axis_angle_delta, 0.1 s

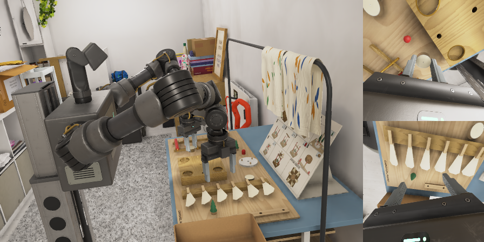R 507 -198 879, -1 0 -100, 93 37 -1, 93. L 446 206 814, 1 0 -100, -77 -64 0, 36. Base. Camera 349 -1137 1407, 5 95 -32, 99 -8 -11

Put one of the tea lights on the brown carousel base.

right position: 4.9 4.7 -0.7; rotation: 0.05 -0.04 -1.00 7.5; gripper: 6.1
left position: -2.6 -4.6 2.7; rotation: 0.02 0.03 -1.00 14.5; gripper: 3.3
base: 0.0 0.0 0.0
